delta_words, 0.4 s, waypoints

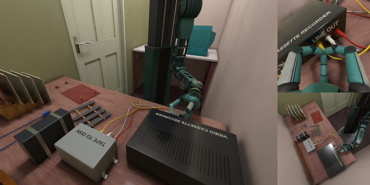R 174 395 422, -65 49 -58, -12 70 71, 6, tips 0 -10 136, 10 6 137, -10 6 137. Base. Camera 438, 0 52 85, 100 -1 0

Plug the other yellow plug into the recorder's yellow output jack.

R left 4 near 8 close 6t500500500i499499500m503498499 B500500500
